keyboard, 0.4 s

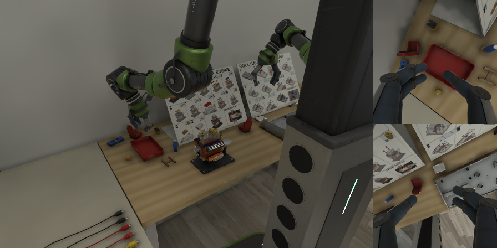R 356 410 1095, 0 100 0, 98 0 19, 65, tips 0 -42 145, 12 40 146, -12 40 146. L -204 516 896, -5 92 38, 79 27 -55, 29, tips 0 24 145, 12 -23 146, -12 -23 146. Base. Camera 1421, -1 50 87, 100 3 0

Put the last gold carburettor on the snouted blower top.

L> a39 f3 s47 k9 q22 l9 x1
